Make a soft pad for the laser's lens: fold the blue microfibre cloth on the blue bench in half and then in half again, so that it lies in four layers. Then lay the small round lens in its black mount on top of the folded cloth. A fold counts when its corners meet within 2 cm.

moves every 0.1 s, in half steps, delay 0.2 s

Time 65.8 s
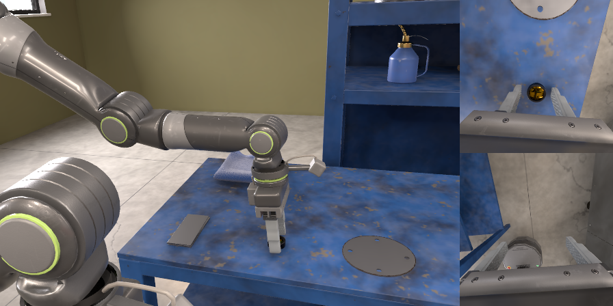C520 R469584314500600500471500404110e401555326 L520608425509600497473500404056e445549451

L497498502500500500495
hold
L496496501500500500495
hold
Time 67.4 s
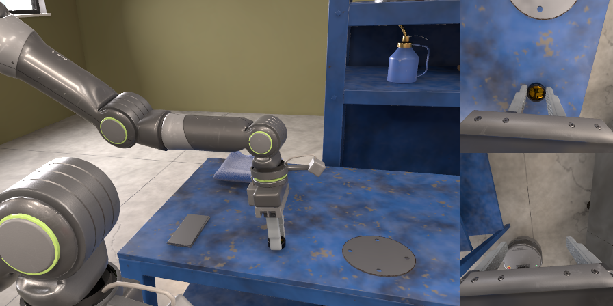C520 R469584313500600500471500404110e401555326 L520608425510599496473499404034e444549451

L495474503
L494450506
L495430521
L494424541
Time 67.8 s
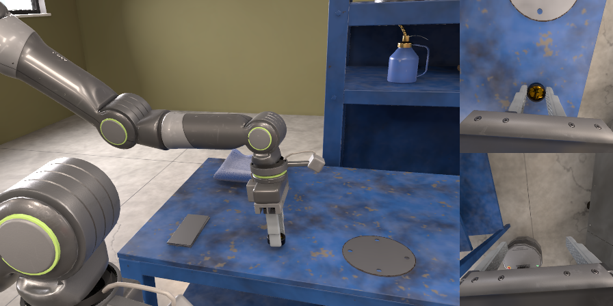C520 R469584313500600500471500404110e401555326 L520605425510599496473499404034e444550452

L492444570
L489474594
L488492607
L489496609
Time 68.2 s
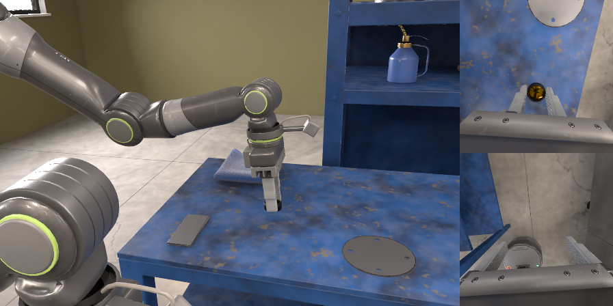C520 R469584313500600500471500404110e401555326 L519592437510599496473499404031e444551460

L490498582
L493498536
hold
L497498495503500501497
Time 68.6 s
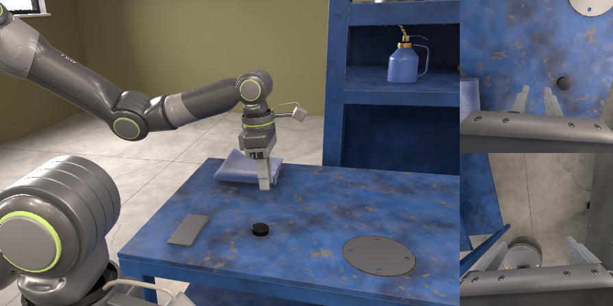C520 R469584314500600500471500404110e401555326 L517592457510599496473499404028e442554476

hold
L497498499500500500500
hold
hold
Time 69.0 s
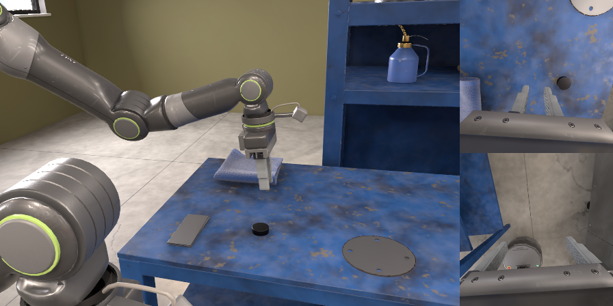C520 R469584313500600500470500404110e401555326 L517592456510599497473500404027e442554476

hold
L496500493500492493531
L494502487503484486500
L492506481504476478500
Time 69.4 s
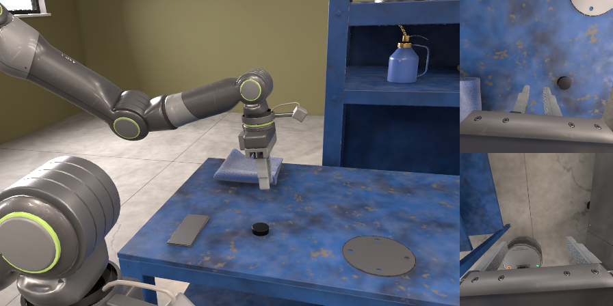C520 R469584314500600500471500404110e401555326 L517592456511599497474500403025e442554476

L493506476504468473500
L494508473504464471500
L494510473505464468500
L493510471505464468500
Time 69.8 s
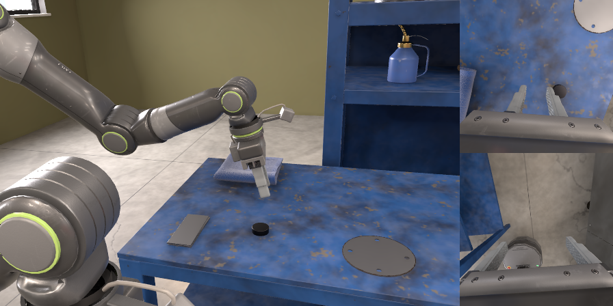C520 R469584314500600500471500404110e401555326 L516593452528596504495505400045e436561474

L491510472505464468500
L492510474505462468500
L494510473506464469500
L495508475506466469500
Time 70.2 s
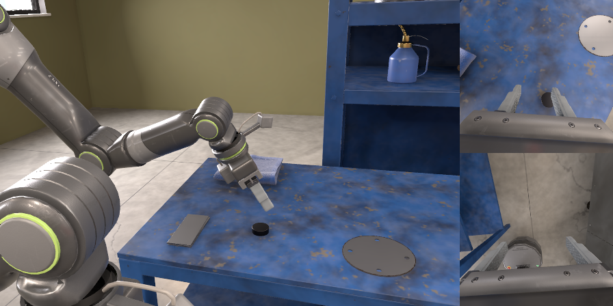C520 R469584314500600500471500404110e401555326 L515596446547586518524506403056e426571465

L493508478505468472500
L493506483503474479500
L495502489502482484500
L498500497502492492500
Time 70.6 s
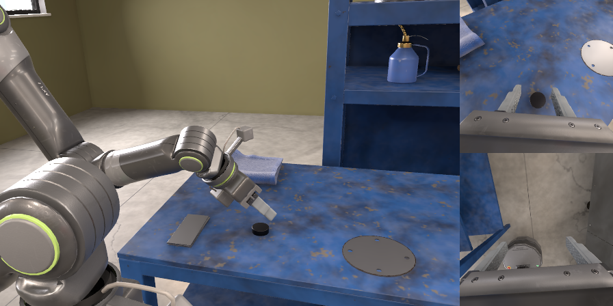C520 R469584313500600500471500404110e401555326 L514598440558574534549502413056e417575452

L497500499
hold
hold
hold
hold
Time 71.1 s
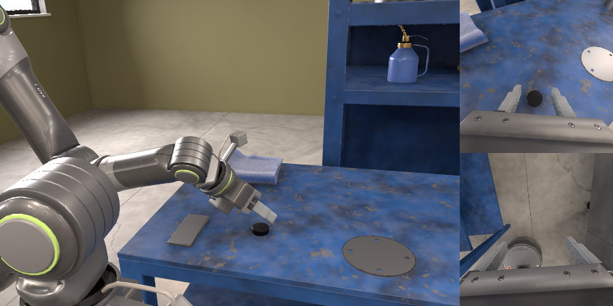C520 R469584313500600500471500404110e401555326 L514599439560571538554500416056e415575448

L499498503
hold
L500498500
hold
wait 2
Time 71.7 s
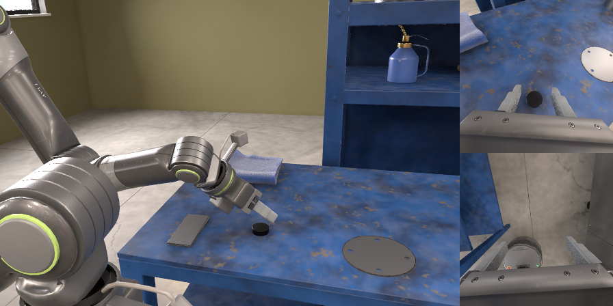C520 R469584313500600500471500404110e401555326 L514599439560571538554500416056e416575448

L497512502
L497524502
L497528502
L498526501
L498524501
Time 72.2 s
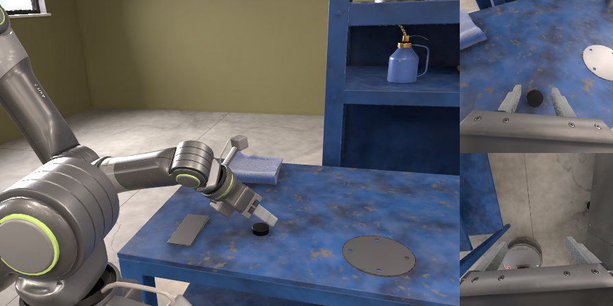C520 R469584313500600500471500404110e401555326 L514602439560571538554500416056e415576448

L497516499
L497508499
hold
hold
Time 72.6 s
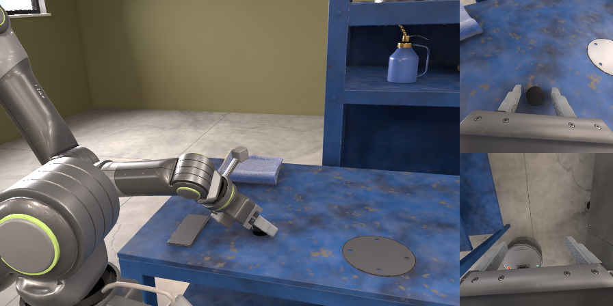C520 R469584313500600500471500404110e401555326 L514607439560571538554500416056e414576448

L497498502500498500493
hold
L498498501500500500500
hold
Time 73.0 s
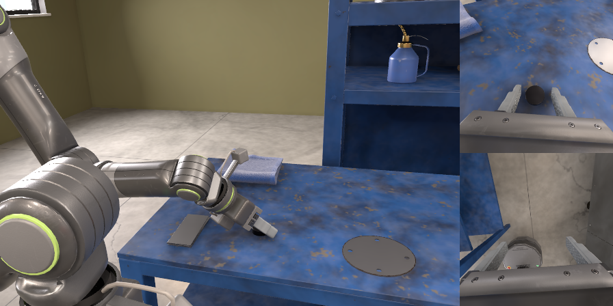C520 R469584313500600500471500404110e401555326 L514607439559571538554500416056e414576448

hold
L498498501500500500493
hold
L498498501500500500493
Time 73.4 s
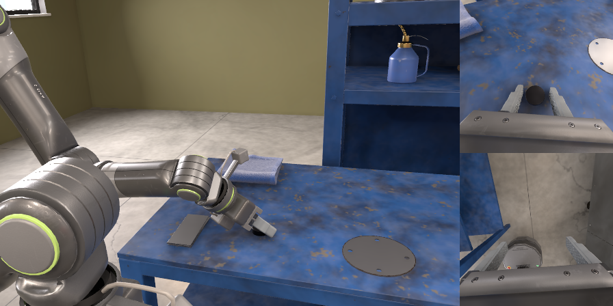C520 R469584313500600500471500404110e401555326 L514607439559571538554500416049e415576448

hold
L497498502500500500493
hold
L498498501500500500493
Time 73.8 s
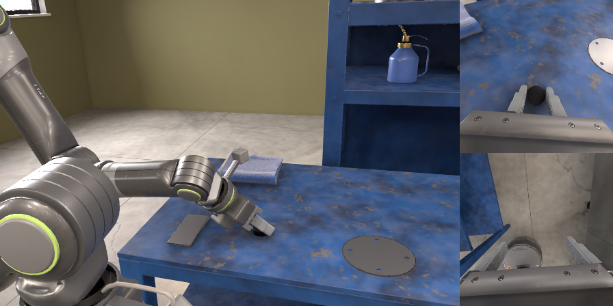C520 R469584313500600500471500404110e401555326 L514607439559571539554500416036e415576448

hold
hold
hold
L495484503496496505500
L494470509489490512500
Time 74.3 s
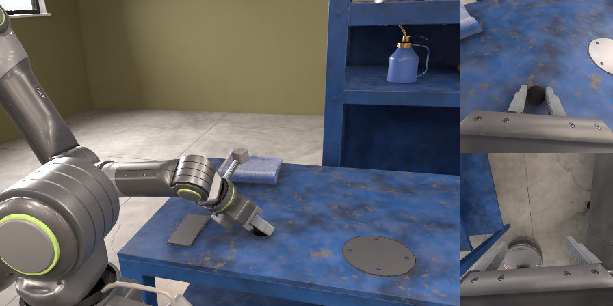C520 R469584313500600500471500404110e401555326 L514607439559571539554500416035e415576448

L493472514483484518500
L488482522480480523500
L486488529475476524500
L483492536474474525500
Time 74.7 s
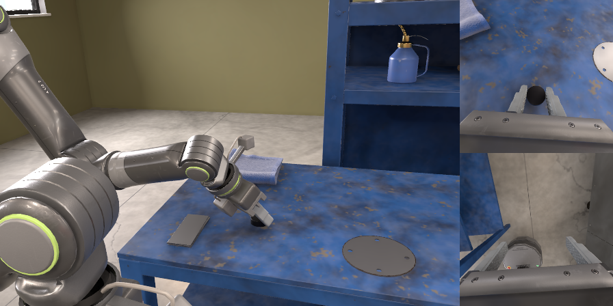C520 R469584313500600500471500404110e401555326 L513603441548580536562499421035e419573450

L481494537474474525500
L481494537474474525500
L481496537474474525500
L483498536472476523500
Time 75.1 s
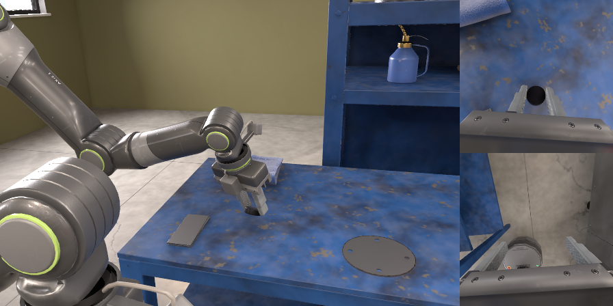C520 R469584314500600500471500404110e401555326 L510602449525593526576498435035e428568460

L484498530469480521500
L485500524463484517500
L486502522461484514500
L486502522461484514500
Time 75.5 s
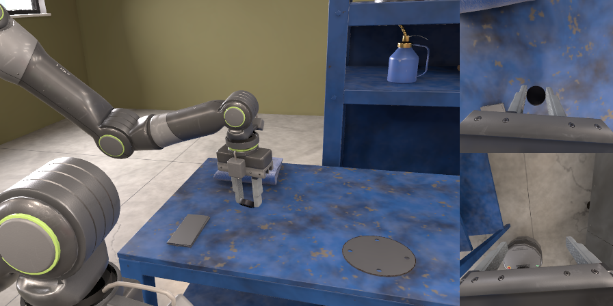C520 R469584314500600500471500404110e401555326 L507601456505600507587499450035e435563472

L485500520461486514500
L486502519460486515500
L486504519461484517500
L487502521462484516500
